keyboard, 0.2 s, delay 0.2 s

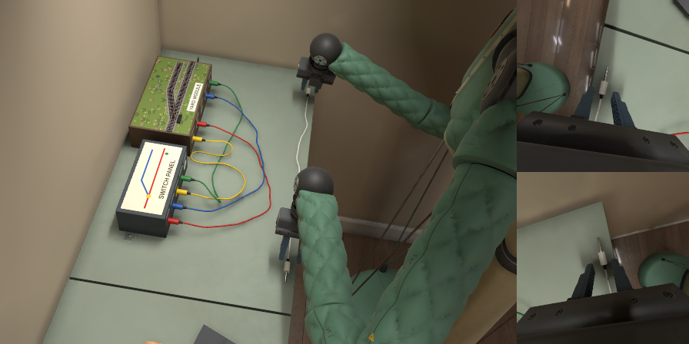R 259 1132 1292, -4 95 31, 99 8 -14, 32. L 175 1132 681, -13 95 -29, -99 -9 14, 32. Camera 1174, 7 77 64, 100 -8 0

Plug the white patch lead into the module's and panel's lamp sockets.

R> f8 w3 L> a1 f9 s2
